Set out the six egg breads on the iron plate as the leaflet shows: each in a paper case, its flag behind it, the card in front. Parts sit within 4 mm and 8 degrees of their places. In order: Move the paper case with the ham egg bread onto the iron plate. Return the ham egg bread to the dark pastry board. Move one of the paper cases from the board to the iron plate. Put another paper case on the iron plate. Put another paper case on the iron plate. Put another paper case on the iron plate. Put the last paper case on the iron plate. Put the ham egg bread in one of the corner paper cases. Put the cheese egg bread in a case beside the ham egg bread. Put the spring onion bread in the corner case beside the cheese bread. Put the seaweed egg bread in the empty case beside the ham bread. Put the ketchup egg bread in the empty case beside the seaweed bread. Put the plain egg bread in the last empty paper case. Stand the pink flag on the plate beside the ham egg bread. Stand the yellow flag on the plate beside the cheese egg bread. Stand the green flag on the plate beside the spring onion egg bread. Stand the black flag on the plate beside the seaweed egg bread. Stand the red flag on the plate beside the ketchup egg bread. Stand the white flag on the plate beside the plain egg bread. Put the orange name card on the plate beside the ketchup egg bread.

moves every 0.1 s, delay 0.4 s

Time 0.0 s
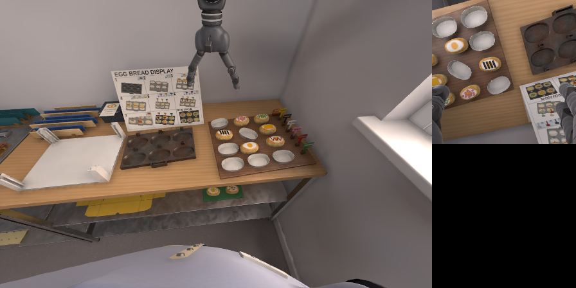C549 R498573389500600500402500517152t500408677i515590678m485590678e589464328 E511549

R499499499
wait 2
Re500500503
hold
R498500499e500498505
Re500498506
Re501497506
Re501497506
Re501495507
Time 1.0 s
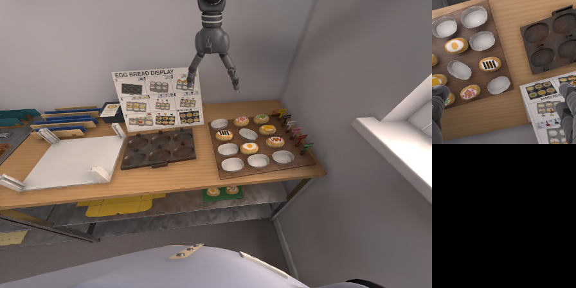C549 R498574389500600500402500517152t500408677i515590678m485590678e589464329 E511549

Re501495507
Re501495508
Re501495508
R499499500e501494508
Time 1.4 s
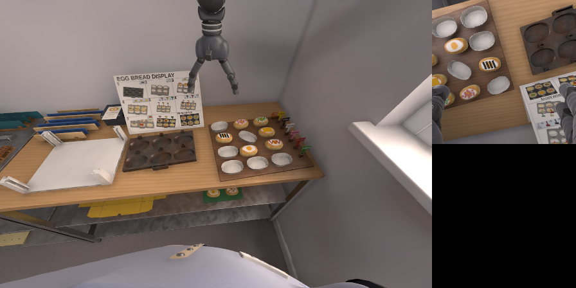C549 R498579389500600500402500517152t500408677i515590678m485590678e589468330 E511549

Re501494509
Re501493509
Re501493509
Re500493509
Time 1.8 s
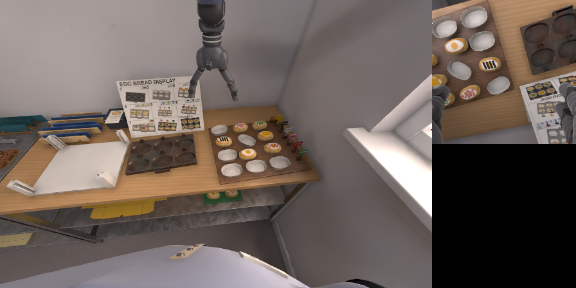C549 R498586389500600500402500517152t500408677i515590678m485590678e590471333 E511549

Re500493509
Re500493509
Re500493509
Re500493509
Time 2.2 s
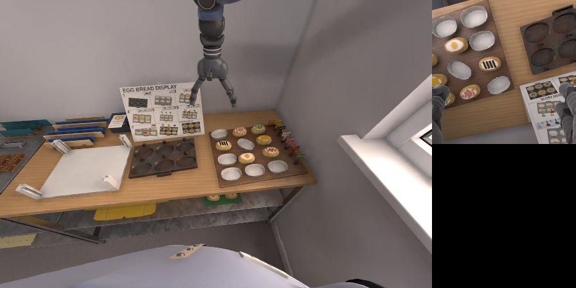C549 R498595389500600500402500517152t500408677i515590678m485590678e590476336 E511549

Re500493509
R499499499e499493509
Re499493508
Re499494508
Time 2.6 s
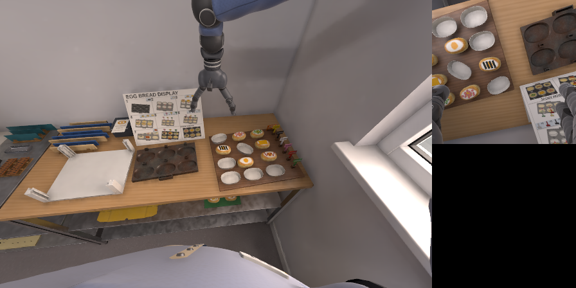C549 R498605389500600500402500517152t500408677i515590678m485590678e590482340 E511549

Re499494508
Re499494508
Re499494508
Re499494508
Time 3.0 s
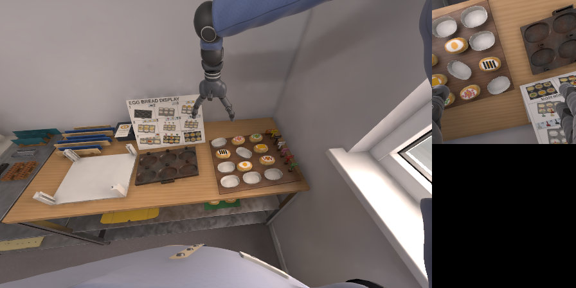C549 R498614389500600500402500517152t500408677i515590678m485590678e590487343 E511549

Re498494507
Re498494506
Re499495506
R499498499e499496506
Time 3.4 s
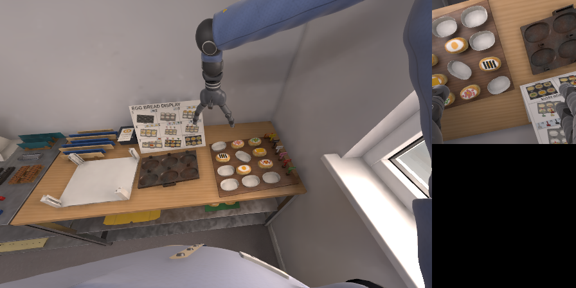C549 R498624389500600500402500517152t500408677i515590678m485590678e589493346 E511549

Re499497506
Re498497505
Re498498504
Re499499503
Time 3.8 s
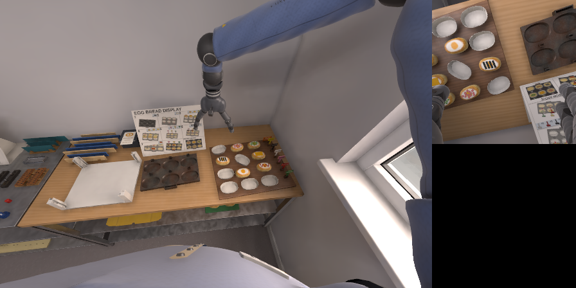C549 R498632388500600500402500517152t500408677i515590678m485590678e588498348 E511549

Re499499503
hold
Re499500502
R499498499
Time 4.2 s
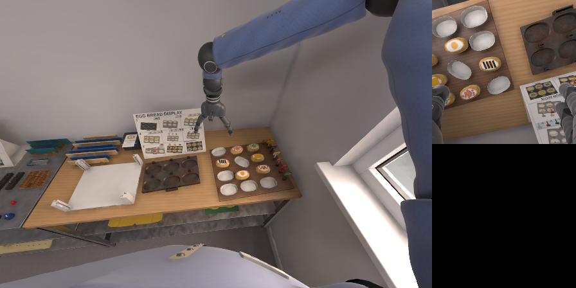C549 R498638388500600500402500517152t500408677i515590678m485590678e588501350 E511549

hold
hold
R499499499
R500499499
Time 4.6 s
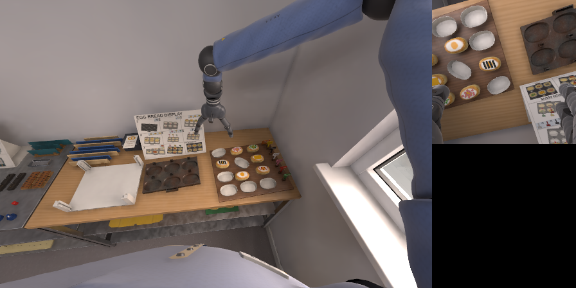C549 R498640389500600500402500517152t500408677i515590678m485590678e587503351 E511549

R501499499 B500501501
R502498498 B500502501
R502498498 B500503501
R503499499 B500503502
R505499499500501499500 B500504502
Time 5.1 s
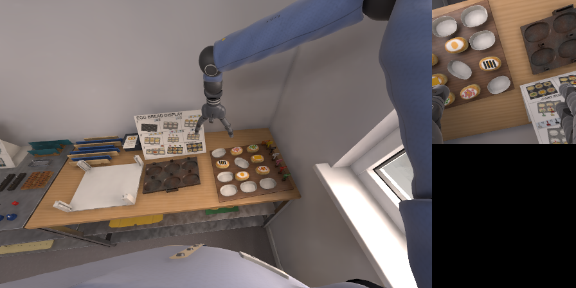C549 R498640389499600500402499517152t500408677i515590678m485590678e588502350 E511549

R507499498 B500505502
R507498498 B499505503
R508498498 B499505503
R509498498500501500500 B500506503
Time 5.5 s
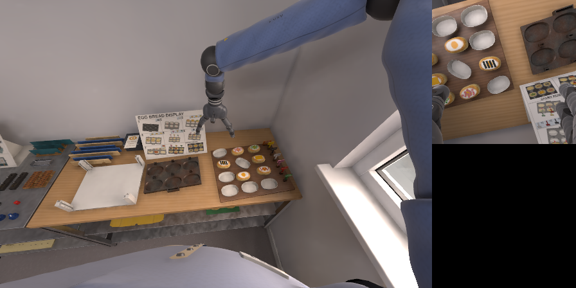C549 R500640388500600500402500518152t500408677i515590678m485590678e590502350 E511549

R511499498 B500507504
R511500498500501500500 B499508505
R512499498 B499509505
R513498497500501500500 B500509505
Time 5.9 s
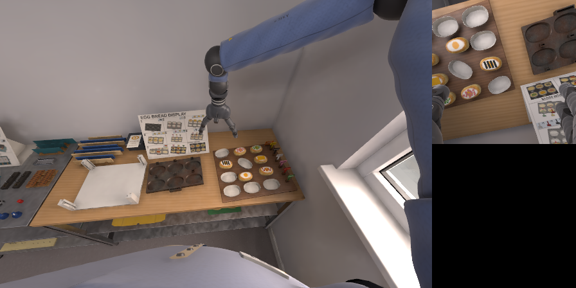C549 R504640388500600500402500518152t500408677i515590678m485590678e593502349 E511549

R514498497e513498496 B500510505
R516499498500501500500 B499510505
R517499497 B499510505
R518499496500502499500 B500511506
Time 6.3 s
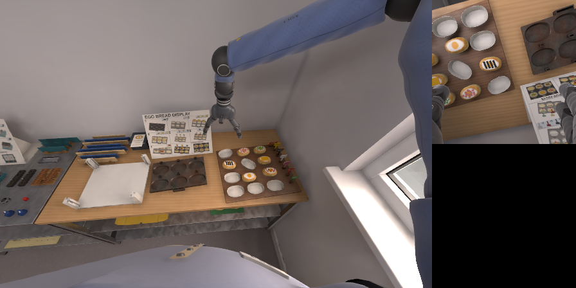C549 R510640387500600500402500520152t500408677i515590678m485590678e598502348 E511549

R519498496 B500512507
R518499497500501500500 B499512507
R518499497500501500500e517499492 B499513507
R520499495500502500500e516498492 B499513507
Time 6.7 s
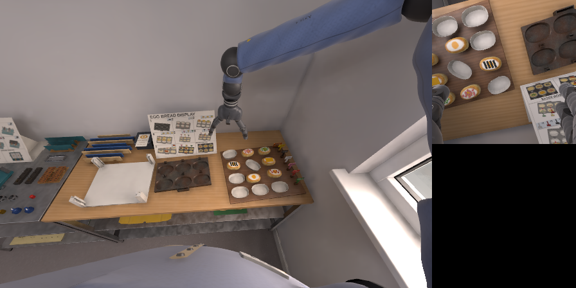C549 R517641387499600500402499521152t500408677i515590678m485590678e605502345 E511549

R521498495 B499513507
R522499495500501500500 B499514507
R522499495500502499500 B499515508
R522499495 B499515508
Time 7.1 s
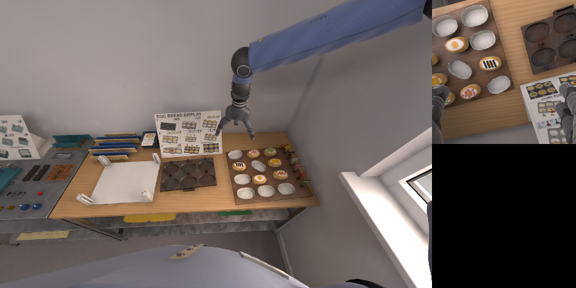C549 R526640386499600500403499523152t500408677i515590678m485590678e612501342 E511549

R523499495500502500500 B500515508
R523499494500502500500e520500488 B500515508
R525499494e518498488 B499516509
R525498494500502499500 B499516509
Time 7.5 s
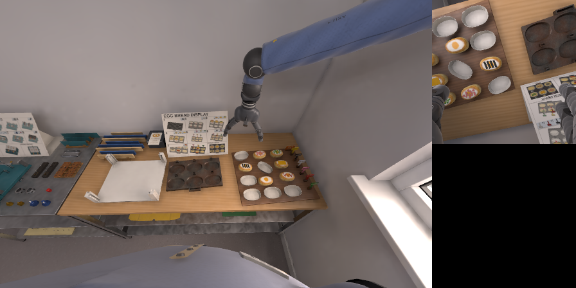C549 R536641384500600500403500526152t500408677i515590678m485590678e620501338 E511549

R525498494 B499517509
R525499493500502500500 B499517509
R526499493e521502485 B499517509
R526499493500502500500e519500485 B499516509
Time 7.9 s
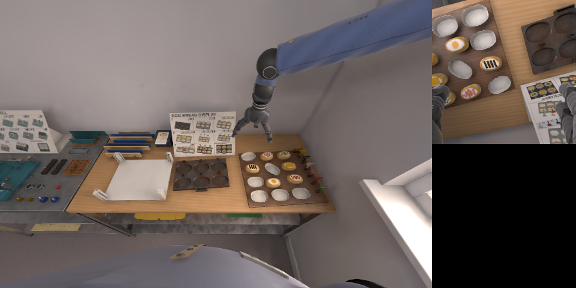C549 R548641382500600500404500528152t500408677i515590678m485590678e629500332 E511549

R526498493 B499517509
R527498492500502499500 B499517509
R527499492499502499500 B499517509
R525499492499502500500 B499517509
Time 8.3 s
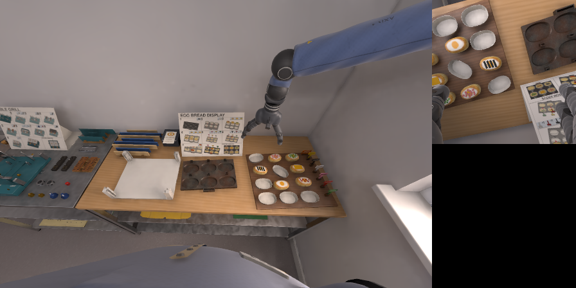C549 R560641380500600500405499531152t500408677i515590678m485590678e639501326 E511549

R525499492500502500500e520502482 B499518509
R526499491500502499500e518500482 B499518509
R526498491500502499500e518502482 B499517509
R526498491500502500500e519503481 B499517510
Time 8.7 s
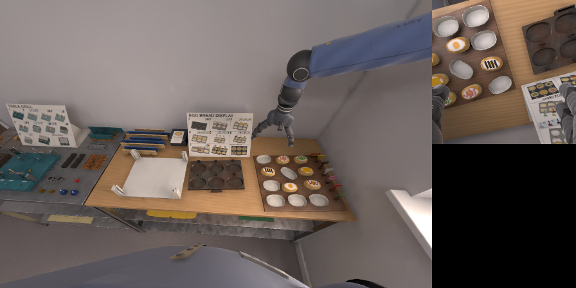C549 R572641377500600500406500534152t500408677i515590678m485590678e648501319 E511549

R526498491500502500500 B499517510
R526499491 B499517509
R525499491500502499500 B499517509
R525499490 B499517509
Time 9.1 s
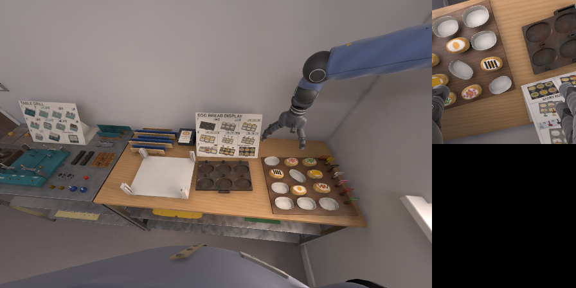C549 R584640373500600500407500537152t500408677i515590678m485590678e657501311 E511549

R524499490500502500500e515503481 B499517509
R525498490500502500500 B499517509
R524498490500502499500 B499516509
R524499490500502499500 B499516509
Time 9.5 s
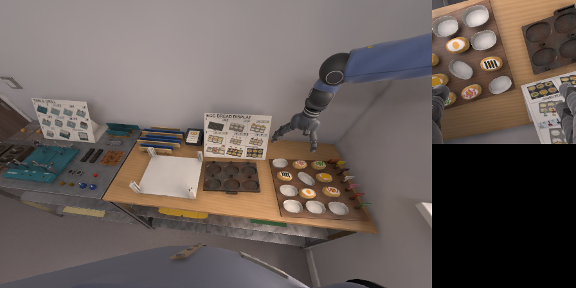C549 R596641370500600500408500539152t500408677i515590678m485590678e664503302 E511549

R523499491500502500500 B499516508
R523498491e512504481 B499516508
R522498490500502499500e511503482 B499515509
R520498490e511505483 B499514508
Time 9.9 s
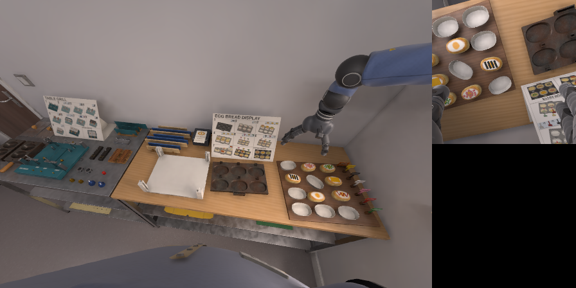C549 R607641366500600500409500542152t500408677i515590678m485590678e671504293 E511549

R520499491500501500500e511505482 B499514507
R520499491500502500500 B499514508
R520499490 B499514508
R519499491 B499514507
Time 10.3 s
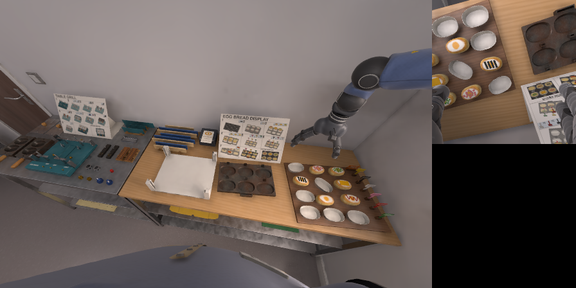C549 R618641362500600500410500544152t500408677i515590678m485590678e677505284 E511549

R517498491500501500500 B500513507
R517498491500502500500 B500512506
R516499492500502499500e506503487 B499511506
R516499492 B499511506
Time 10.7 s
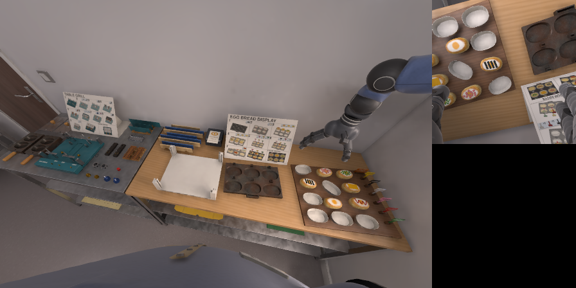C549 R627641359500600500411499546152t500408677i515590678m485590678e681507276 E511549

R514498492500501499500 B499511506
R513498492500501500500 B500511506
R512498493500501500500 B500510505
R512499494 B499509505
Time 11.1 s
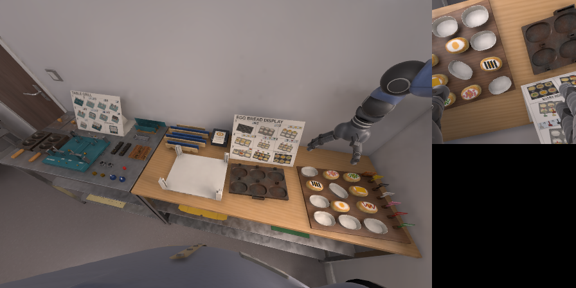C549 R635641356500600500412499548152t500408677i515590678m485590678e685509269 E511549

R512499493499501500500 B499508505
R511499492 B500507504
R509499494500501499500e503502492 B500507503
R508498495e502501494 B500507503
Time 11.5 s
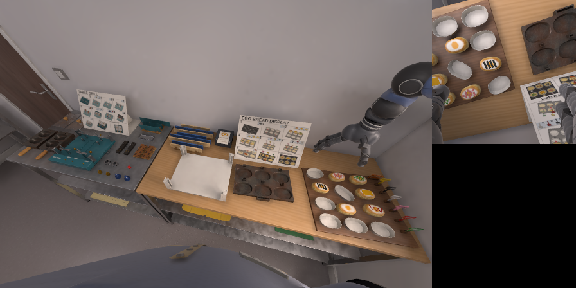C549 R642641353500600501413499549152t500408677i515590678m485590678e687511263 E511549

R506497496e503503493 B500506503
R505498496500501500500e503504493 B499505503
R505499495 B499505503
R505499495 B500504502
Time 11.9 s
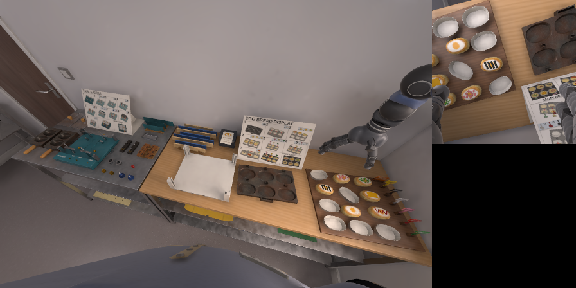C549 R647641351500600500414500550152t500408677i515590678m485590678e689513259 E511549

R504499497 B500503502
R503498498 B500502501
R501498498 B500502501
R500498498
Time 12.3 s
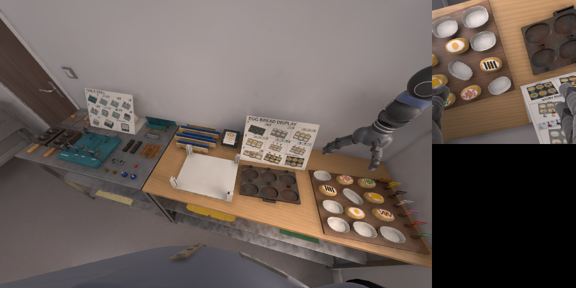C549 R650640349500600500414500551152t500408677i515590678m485590678e690514256 E511549

hold
hold
hold
E493502
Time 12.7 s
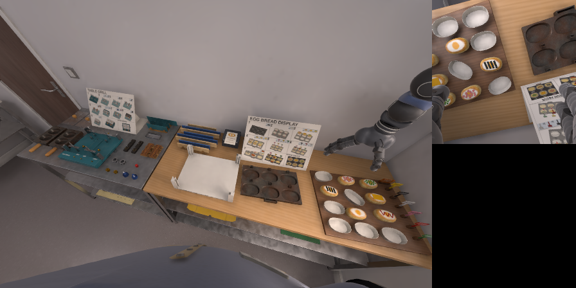C549 R651641348500600500414500551152t500408677i515590678m485590678e690514254 E511549

E471508
E439516
E407524
E387530
E384531
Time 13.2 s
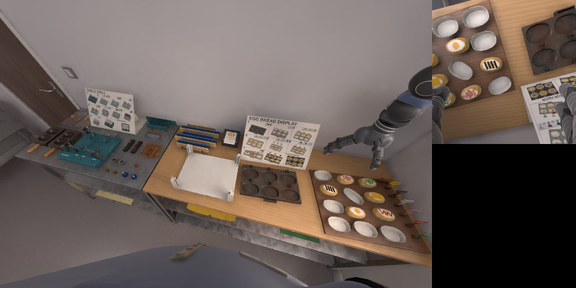C550 R650640351500600500413500550152t500408677i515590678m485590678e689514258 E510549

E398527
E429519
hold
hold
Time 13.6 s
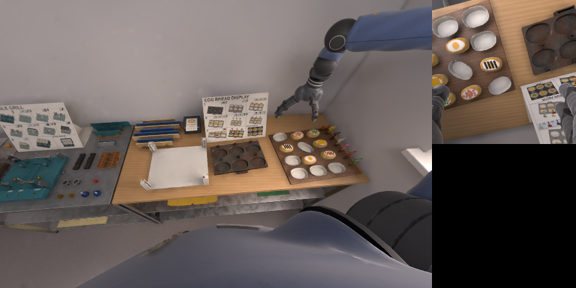C556 R592638399500600500401500513152t500408677i515590678m485590678e665512328 E487555

hold
hold
hold
hold
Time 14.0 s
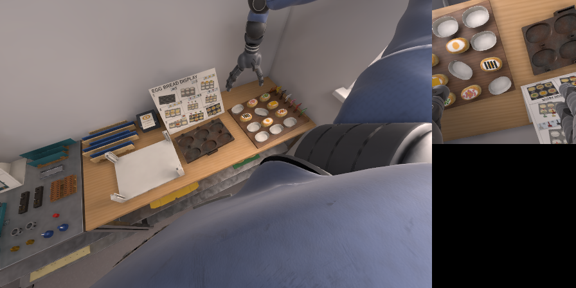C560 R538637420500600500402500483152t500408677i515590678m485590678e628510374 E470560

R500500499t500501500i500499500m500499500
R500510502500496500500t500509500i500491500m500491500e502517504
R500521507500493500500t500512500i500488500m500488500e501529508
R500530510500491500500t500511500i500489500m500489500e497529510
R499534512501489500500t500509499i500490499m500490499
R499537512501488500500t500507500i500489500m500489500
